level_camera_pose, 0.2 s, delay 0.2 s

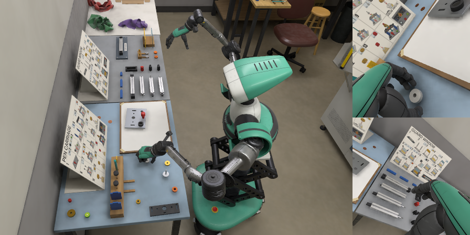R 69 958 1467, 0 100 -1, -100 0 1, 96, tips 15 -12 123, 21 106 124, 4 106 125, -13 107 122, -28 104 102. L -76 1274 865, 0 100 0, 93 0 -36, 41, tips 15 -19 124, 24 -74 126, 6 -75 125, -10 -40 66, -22 -39 60. Base. Camera 1286, 5 73 68, 100 -6 0
R517739617500600499400500501096t500500500i500500500m500500500r500500500l500500500 L481819466500600500593500464041t500500500i500500500m500500500r500500500l500500500 B500500500

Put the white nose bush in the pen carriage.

L481820466500600500593500464037t500498500i500504499m500502500
